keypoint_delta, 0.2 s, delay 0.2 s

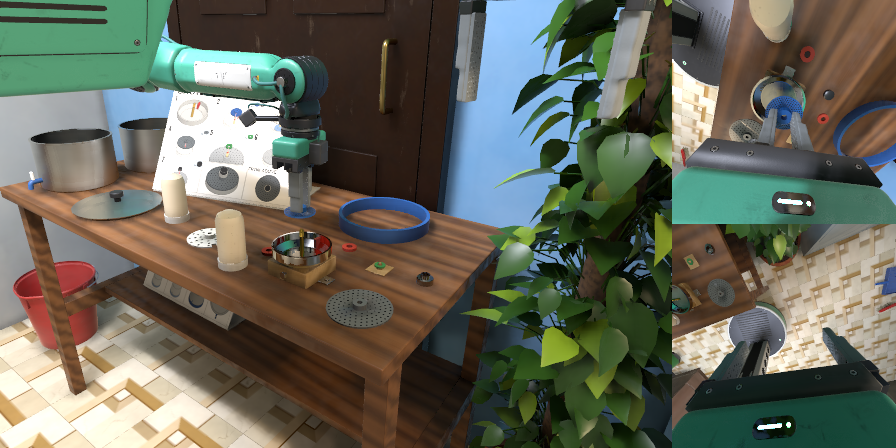R 165 48 394, 1 100 0, 70 -1 -71, 110. L -59 284 754, -1 100 0, 39 1 92, 20. Camera 1167, 1 39 92, 100 -1 0

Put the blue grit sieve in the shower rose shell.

R500500500500500500501500500 L503515485489500481511500517
